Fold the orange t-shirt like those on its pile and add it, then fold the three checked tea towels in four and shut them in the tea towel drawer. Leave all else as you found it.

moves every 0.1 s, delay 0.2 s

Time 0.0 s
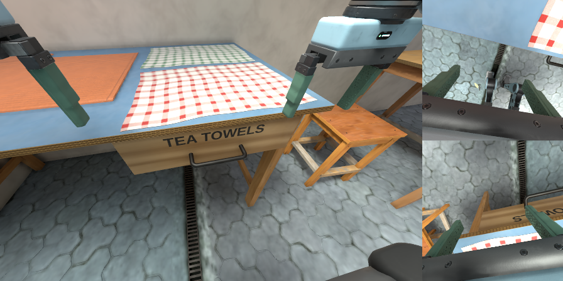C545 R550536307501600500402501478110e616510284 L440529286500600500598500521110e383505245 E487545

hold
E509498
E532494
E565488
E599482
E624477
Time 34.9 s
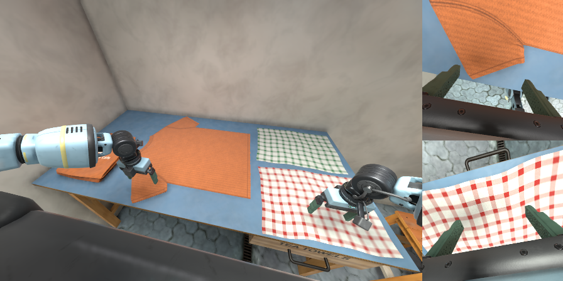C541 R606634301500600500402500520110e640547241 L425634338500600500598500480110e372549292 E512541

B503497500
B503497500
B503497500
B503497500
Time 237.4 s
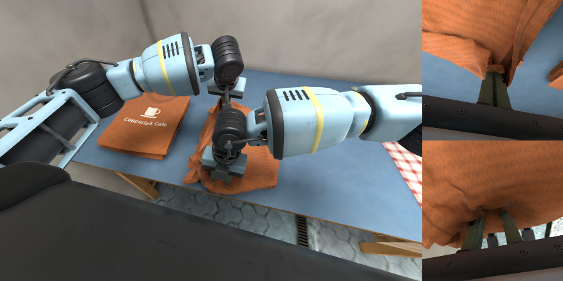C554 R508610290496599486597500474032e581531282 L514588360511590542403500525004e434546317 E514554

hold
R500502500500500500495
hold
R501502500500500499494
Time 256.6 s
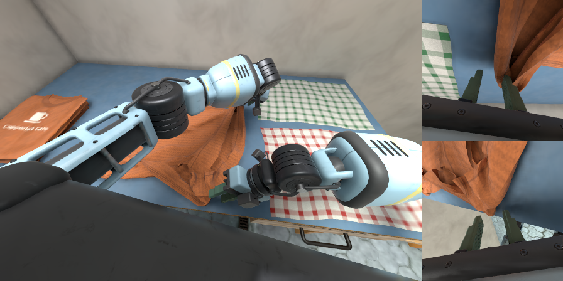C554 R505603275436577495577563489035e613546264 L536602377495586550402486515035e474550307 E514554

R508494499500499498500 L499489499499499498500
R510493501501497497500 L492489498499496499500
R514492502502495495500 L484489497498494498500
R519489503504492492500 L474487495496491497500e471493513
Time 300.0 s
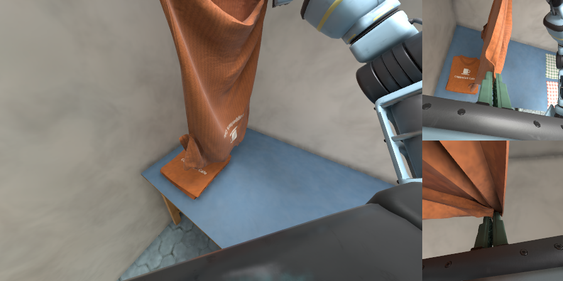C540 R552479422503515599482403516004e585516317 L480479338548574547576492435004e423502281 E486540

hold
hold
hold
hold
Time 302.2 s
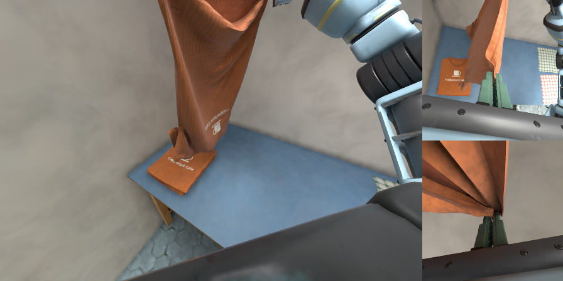C540 R552478422503515599482403515004e582516320 L480479338548574547576492435004e421502281 E486540

hold
hold
hold
hold
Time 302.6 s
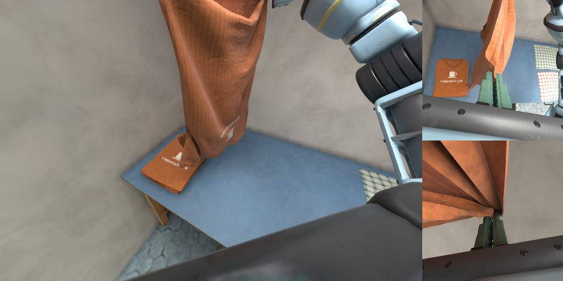C540 R552480423503516599481403516004e585516316 L479480339548574547576491436004e424502280 E486540

hold
hold
hold
hold
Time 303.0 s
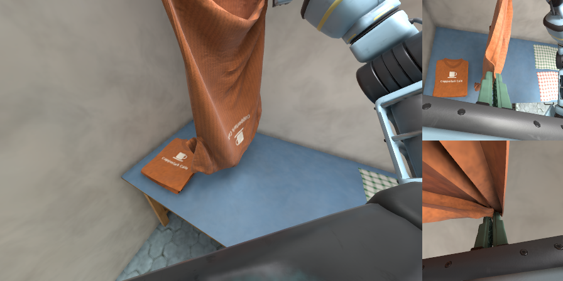C540 R552479422503515599482403516004e584516317 L480479338548574547576492435004e423502281 E486540

hold
R501500498 L501500498
hold
L499501502
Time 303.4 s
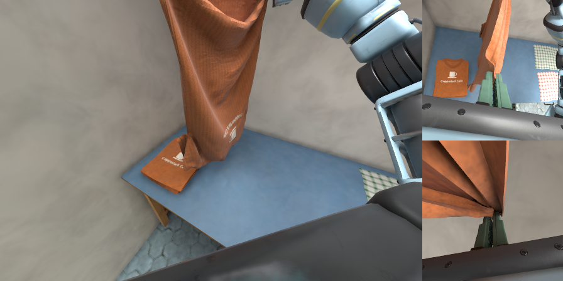C540 R552479422503515599482403516004e585516317 L480479338548574547576492435004e423502281 E486540

R500500502
hold
hold
hold
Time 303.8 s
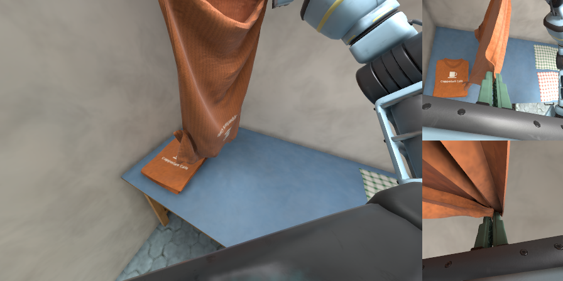C540 R552480423503516599482403516004e585516317 L480480339548574547576491435004e423502280 E486540

hold
hold
hold
hold
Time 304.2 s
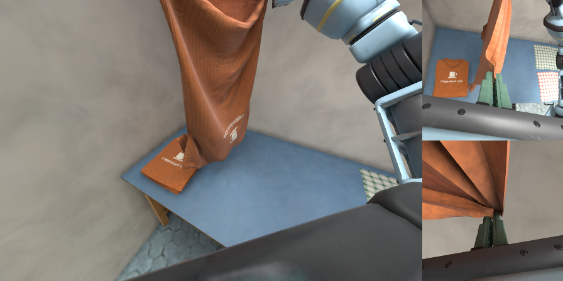C540 R552479423503515599482403516004e585516317 L480479339548574547576492435004e423502281 E486540

hold
hold
hold
hold
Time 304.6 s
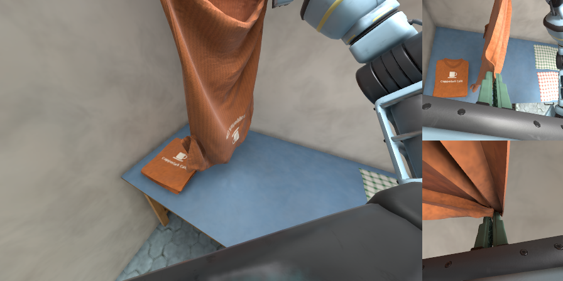C540 R552479423503515599482403516004e585516317 L480479339548574547576492435004e423502281 E486540

hold
hold
hold
hold
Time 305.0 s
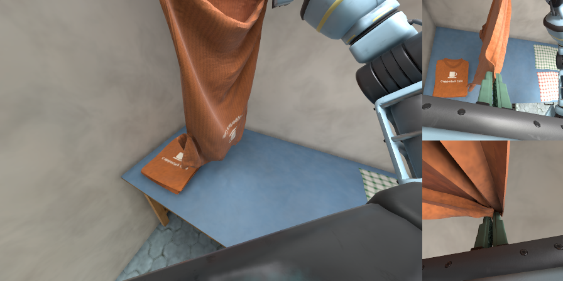C540 R552479423503515599482403516004e585516317 L480479339548574547576492435004e423502281 E486540

hold
hold
hold
hold
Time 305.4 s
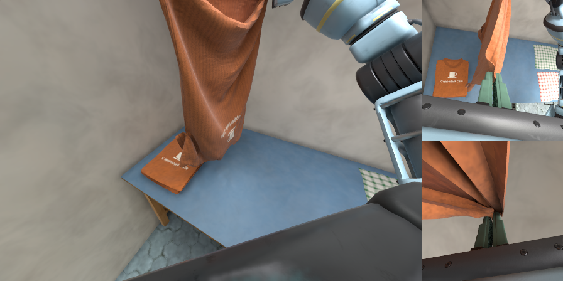C540 R552479423503515599482403516004e585516317 L480479339548574547576492435004e423502281 E486540

hold
hold
hold
hold
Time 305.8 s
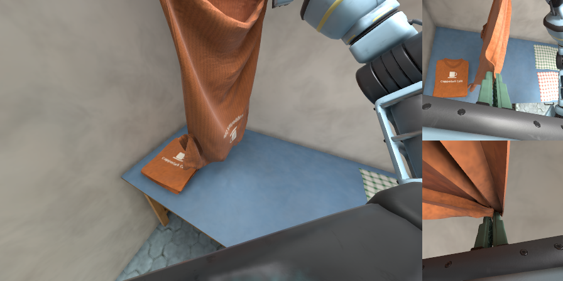C540 R552479423503515599482403516004e585516317 L480479339548574547576492435004e423502281 E486540

hold
hold
hold
hold
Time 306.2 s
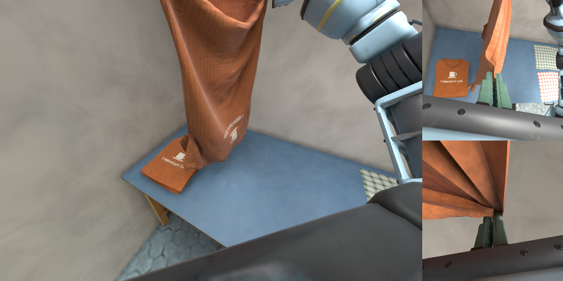C540 R552479423503515599482403516004e585516317 L480479339548574547576492435004e423502281 E486540

hold
hold
hold
hold
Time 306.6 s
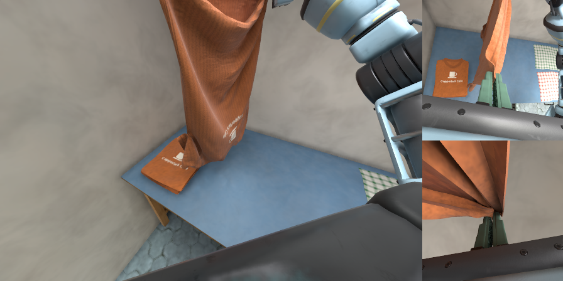C540 R552479423503515599482403516004e585516317 L480479339548574547576492435004e423502281 E486540

hold
hold
hold
hold
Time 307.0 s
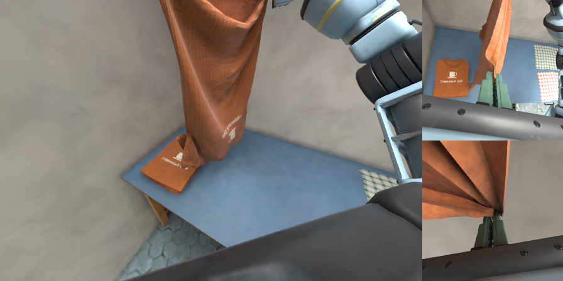C540 R552479423503515599482403516004e585516317 L480479339548574547576492435004e423502281 E486540

hold
hold
hold
R494504503499498499500 L503505494500498502500
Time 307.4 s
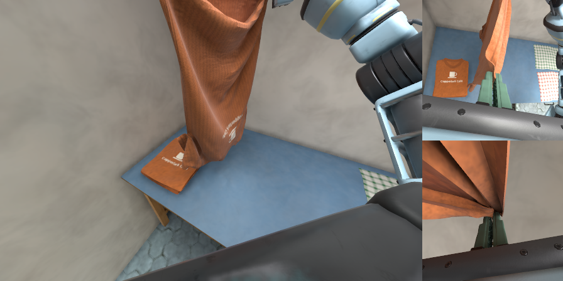C540 R552479423503515599482403516004e585516317 L480479339548574547576492435004e423502281 E486540

R489510505499495498500 L507510488500495504500
R486517506498492497500 L511516484500493506500e492500498
R489521505497491496500 L513520483499492507500e493497496
R495525501497493496500 L515523484499493508500e495495495
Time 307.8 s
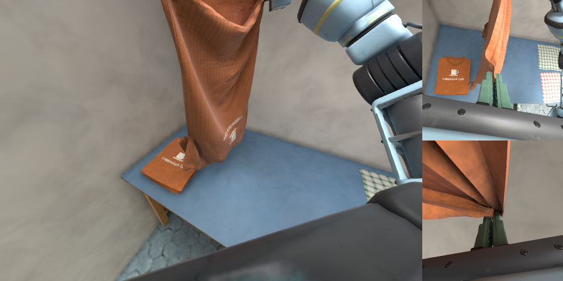C540 R549482424498517599479404516004e584517317 L482482336543576549579495439004e423503281 E486540

R504527497497496495500 L516526486499496507500e498497498
R513530494496498494500 L515529489498498507500e500503502
R517529491496500494500 L514530490498500507500e502505504
R518532490496500494500 L514531491499500507500e500502501
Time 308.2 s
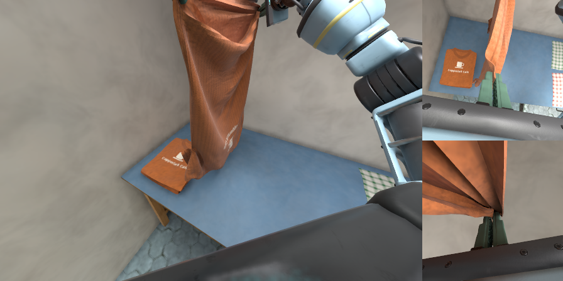C540 R547493424491522597471406519004e588522318 L488493329530580552584503446004e420502280 E486540

R516531491497500495500 L513530491499500507500e501499499
R514531491497501495500 L512529490499500507500e503501501
R513533492496501495500 L512531491499500507500
R514533493496500495500 L512531492499500506500
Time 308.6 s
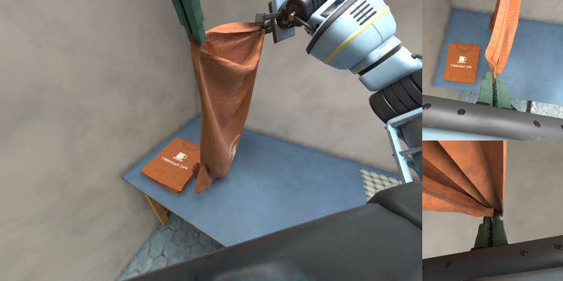C540 R554506420492527596463410523004e599528315 L494506326521584551584511446004e420503281 E486540

R514531493497500496500 L513530492500499505500
R514531493498500496500 L513530491500499504500
R514531492498501497500 L512531491499500503500
R514532492498501497500 L512530491499500502500
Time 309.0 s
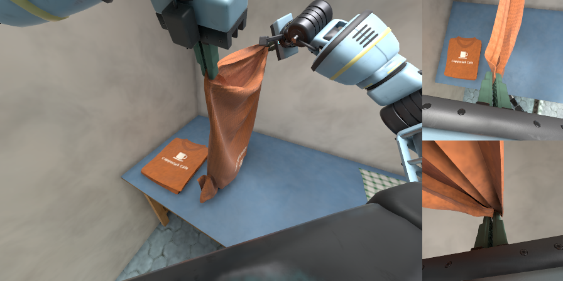C540 R559520416494533594457414527004e606533312 L500520322514585551583518447004e423506283 E486540

R513531493498500497500 L512530492499500502500
R511525495 L510524493499500502500
R508517496499500499500 L506516495
R504509497 L503507497
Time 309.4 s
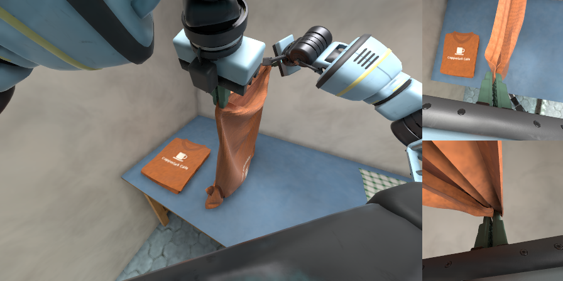C540 R565533413496535593454416529004e613539308 L505533319511586550582520447004e426510286 E486540

R501503499
hold
L499500500
hold
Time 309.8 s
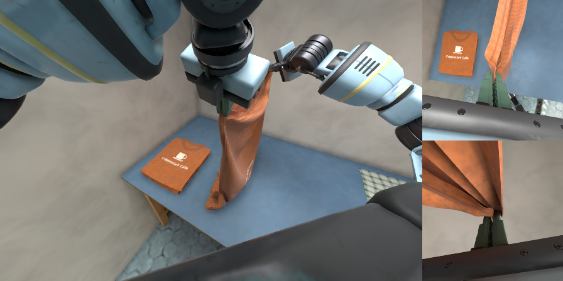C540 R566536412496536593453417530004e616540306 L506536318510586549582521447004e427512287 E486540

hold
hold
hold
hold
